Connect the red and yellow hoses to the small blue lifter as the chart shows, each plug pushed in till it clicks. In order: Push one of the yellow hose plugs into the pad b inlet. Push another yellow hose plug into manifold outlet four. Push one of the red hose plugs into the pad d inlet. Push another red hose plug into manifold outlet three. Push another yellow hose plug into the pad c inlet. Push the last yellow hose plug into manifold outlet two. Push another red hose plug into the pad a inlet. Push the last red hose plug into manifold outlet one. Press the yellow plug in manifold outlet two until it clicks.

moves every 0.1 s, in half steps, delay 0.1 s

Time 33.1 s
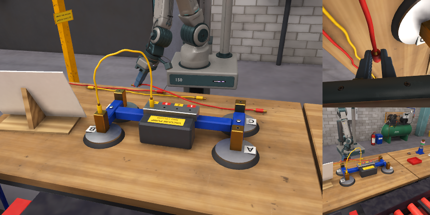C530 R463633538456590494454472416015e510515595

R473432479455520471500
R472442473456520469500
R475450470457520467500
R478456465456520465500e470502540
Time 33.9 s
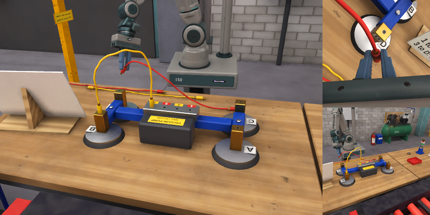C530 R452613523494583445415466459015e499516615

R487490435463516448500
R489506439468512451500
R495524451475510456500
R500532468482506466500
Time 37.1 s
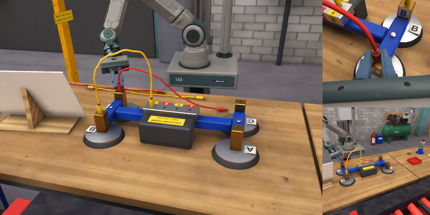C530 R449626510520559422403500475015e460544625

R500514500
R500508500
R500502500
R500498500
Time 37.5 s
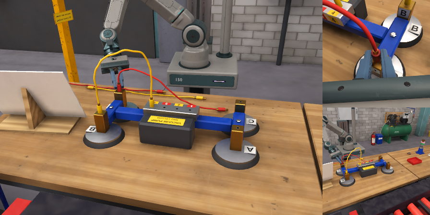C530 R449626510520560422403500475015e461543625

hold
hold
hold
hold
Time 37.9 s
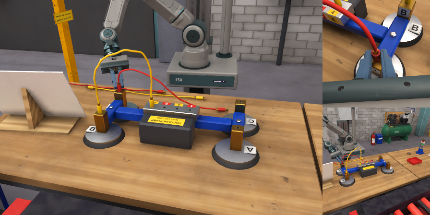C530 R449626510520561423403500475015e462542624

hold
R499498502500500500511
hold
R502498501
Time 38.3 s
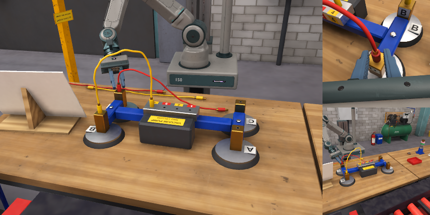C530 R449626510520561423403500475026e462542625

hold
R499498504
R495488521501500498500
R499474540505502493506
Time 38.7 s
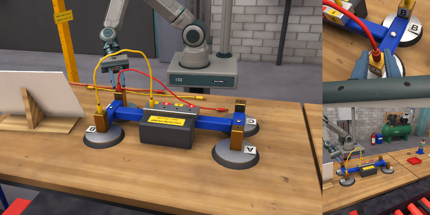C530 R449624511520561423403501475026e463541626

R514462561511508484500
R535460568518514474515
R568478552528520463500
R594498529537524457508
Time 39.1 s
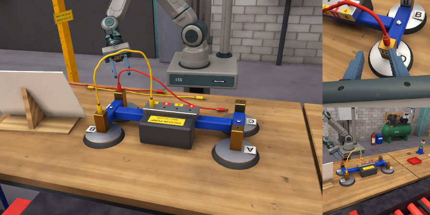C530 R456618524524566429403520486043e477528628

R607514507541526455500
R613518496541528458504
R610520489542528461500
R609518483541530465500
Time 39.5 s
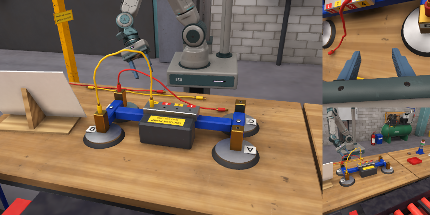C530 R479621524533576445414549516055e492519614

R608518478542530468500
R608516475543532469500
R607516469544532472500
R605518468544534475500
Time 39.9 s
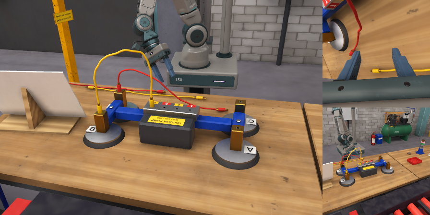C530 R502625518540583461434556551055e500516602

R605520468546534476500
R603522467546534479500
R603524467547536482500
R602526469547536484500
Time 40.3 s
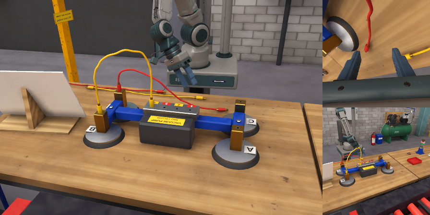C530 R525629511546586479459542581055e503519588

R599530469548536487500
R594534470548536490500
R576540475543532494500
R553542483535526495500
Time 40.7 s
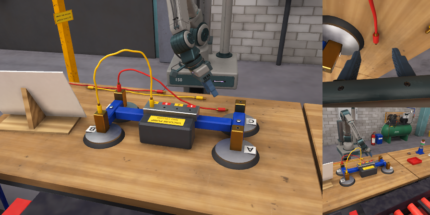C530 R544637505550587497484512598055e507525570

R530536492524518497500
R514526498514510498500
R504514501506504499500
R500504500502502501500
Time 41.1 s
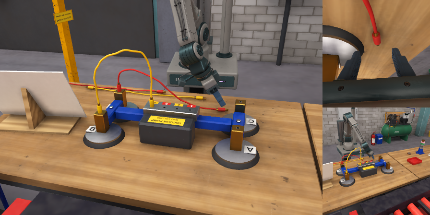C530 R549643504551586504493500600055e508529563

hold
hold
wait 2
R498498499
hold
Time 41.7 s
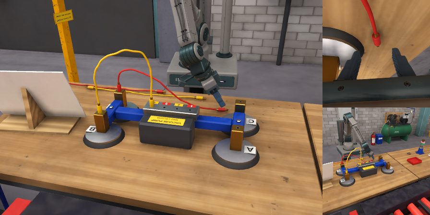C530 R549643504551586503494500600055e508529563

hold
hold
R500510503498498499485e486508495
R504522505500494497500
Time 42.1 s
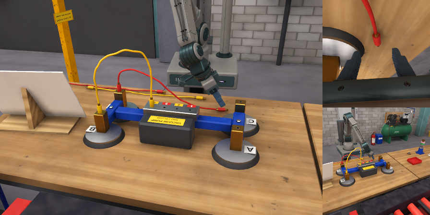C530 R549643504551586503493500600040e507530562

R503532507501494498500
R504534505500494500500
R503532502
R502530501
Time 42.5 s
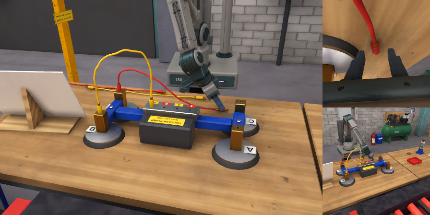C530 R549650505551586505489500599040e505534558

R500524500
R499518502
R499510502
R499510502500500500461
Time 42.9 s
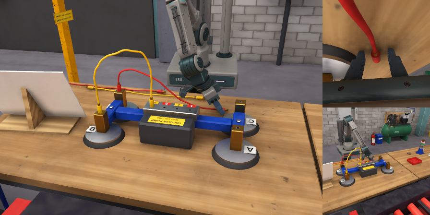C530 R549653505552586505489501599039e504536556

hold
hold
hold
hold
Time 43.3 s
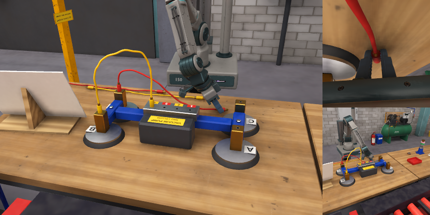C530 R549653505552585505489501599015e504536556

hold
hold
hold
R497492500504502508500
R494472498507504517500
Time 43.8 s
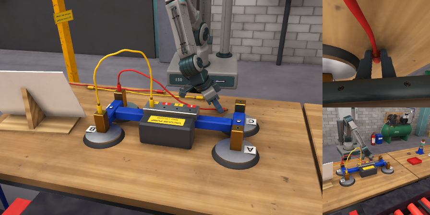C530 R549653505550586506490499599015e505535557

R483446493508504527500
R470432487509506536500
R454432475512508542500
R442436467511508547500
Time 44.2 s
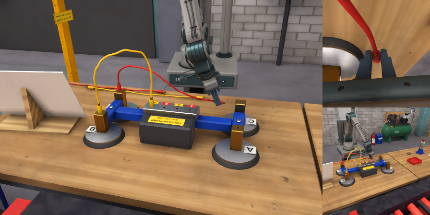C530 R543640502529595510495491599015e519527562

R433442460510508548500
R427444459509508550500
R425450457508510552500
R424452455506510551500
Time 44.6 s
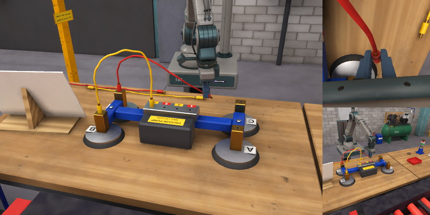C530 R528628494495599516507484599015e529527561

R422452455505508549500
R420454454503508551500
R418458453501508552500
R417464452501506552500e517536458
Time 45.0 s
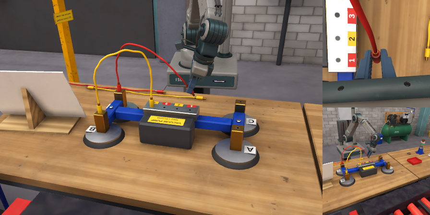C530 R512618484462590519518487597015e535532554

R414474452499506550500
R414486455497506549500
R433502463498504545500
R452516474498502538500
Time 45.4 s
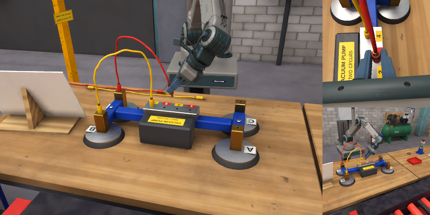C530 R495615475434572521526496596015e538541545

R471524485499502526500
R487522494499500516500
R496514499
hold
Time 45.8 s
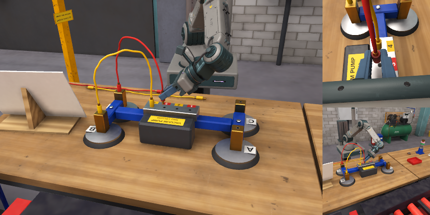C530 R491619473425563521527500596015e541546541

hold
hold
hold
R500500500
hold
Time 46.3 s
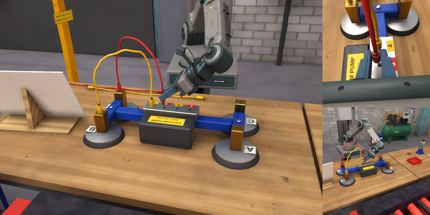C530 R491619473425563521527500596015e541546541

R502502501
R507508505
R505512506
R502514504
R500514500
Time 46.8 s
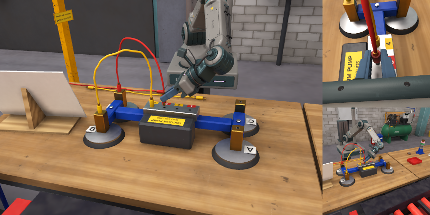C530 R492621474425563521527500596015e542546541

R500512500
R500510500
R500510500
R500510500
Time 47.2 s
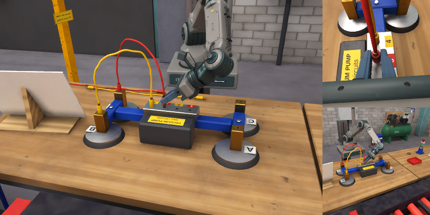C530 R492623474425563521527500596015e542547540

hold
R500506500500500500500
hold
hold
R500512500
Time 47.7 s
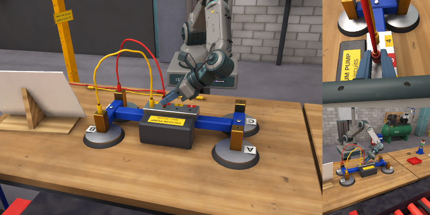C530 R492624474425562521527500596015e542547540

R500520500
R500524500
R500524500
R500528500
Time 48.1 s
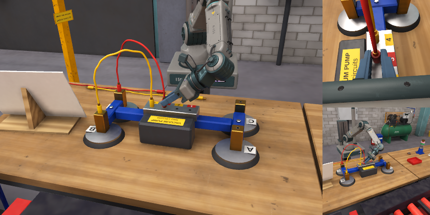C530 R492625474424562521527501596015e543548539

hold
R500514500
R500508500
R500502500
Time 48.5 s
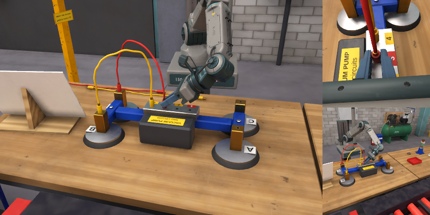C530 R492626474424562521527501596015e542548539

R500498500
R500496500
hold
hold
R500500500
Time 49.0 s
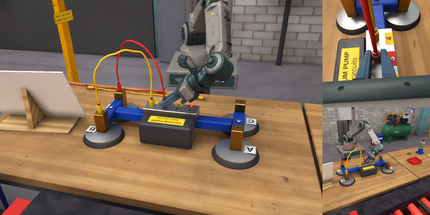C530 R492626474425563521527500596015e542548539

hold
hold
hold
R500500500500500500511
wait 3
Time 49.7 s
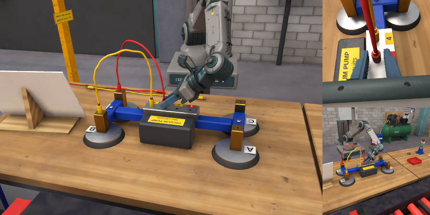C530 R492626474425563521527500596026e542548539

R507496500
R522484496500500497500
R544472496497500493505
R565462504496500485500
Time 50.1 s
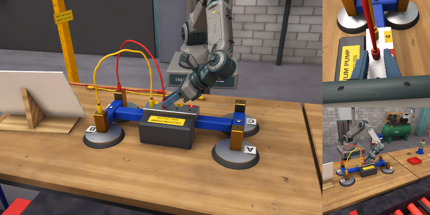C530 R497623473427565520527500596031e543547540

R574464520494500474508
R570478544490500462500
R557496562489502456508
R546508574489502453500
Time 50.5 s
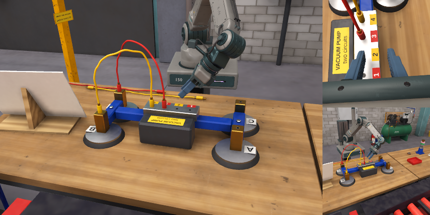C530 R512618481445582516527500596047e541534552

R539516576488500450506
R533518579487500449500
R529520581488500450503
R529522581488500450500
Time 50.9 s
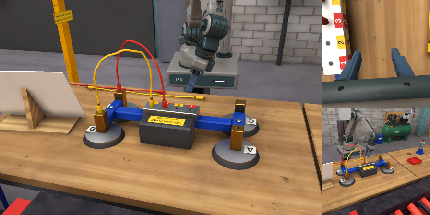C530 R519622498476597507526499597056e533521570

R526524582488500450500
R522526584488500450500
R520530583487500452500
R519534581487502452500
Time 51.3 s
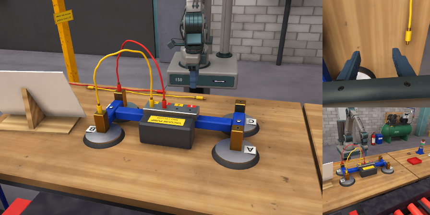C530 R524627515511599498525499597056e527515585

R518538579488500450500
R517542570488500450500
R515544559489500453500
R511544540489500460500
